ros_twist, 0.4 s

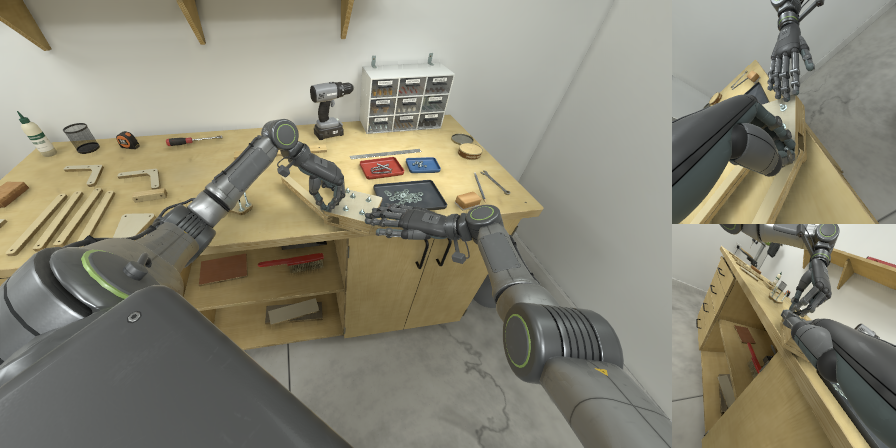R 682 244 910, -3 38 -92, -9 92 39, 27, tips 66 123 89, 30 164 123, 5 173 131, -20 166 123, -47 145 104. L 642 465 977, 0 1 -100, -62 78 0, 2, tips 19 -45 147, 28 -62 148, 8 -67 149, -12 -51 67, -26 -49 61. Camera 122 52 1545, 58 42 -70, 59 -81 0

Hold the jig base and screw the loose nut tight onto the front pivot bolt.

right_twist: {linear: {x: 0.000, y: 0.000, z: 0.000}, angular: {x: 0.00, y: 0.00, z: 0.00}}
right_gripper: {position: 0.012}
right_thumb: {thumb_x: 0.000, thumb_y: 0.000, thumb_z: 0.000}
right_index: {index_x: 0.000, index_y: 0.000, index_z: 0.000}
right_middle: {middle_x: 0.000, middle_y: 0.000, middle_z: 0.000}
right_ring: {ring_x: 0.000, ring_y: 0.000, ring_z: 0.000}
right_little: {little_x: 0.000, little_y: 0.000, little_z: 0.000}
left_twist: {linear: {x: 0.003, y: 0.003, z: 0.000}, angular: {x: 0.00, y: 0.01, z: -1.44}}
left_gripper: {position: 0.000}
left_thumb: {thumb_x: 0.000, thumb_y: 0.000, thumb_z: 0.000}
left_index: {index_x: 0.000, index_y: 0.000, index_z: 0.000}
left_middle: {middle_x: 0.000, middle_y: 0.000, middle_z: 0.000}
left_ring: {ring_x: 0.000, ring_y: 0.000, ring_z: 0.000}
left_little: {little_x: 0.000, little_y: 0.000, little_z: 0.000}
